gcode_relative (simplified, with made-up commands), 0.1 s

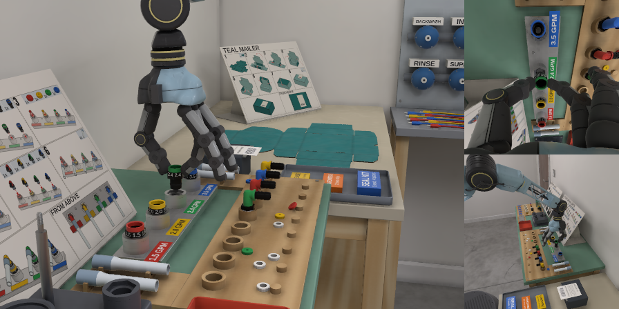R 806 -257 88, -4 2 -100, -90 43 4, 19, tips 0 -23 175, 30 96 176, 0 19 177, -30 95 176. Camera 844 692 375, -14 -95 -28, -99 15 0

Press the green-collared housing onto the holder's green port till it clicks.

G91 G1 X0.0 Y0.0 Z0.0 A0.0 B0.0 C0.0 S4.5
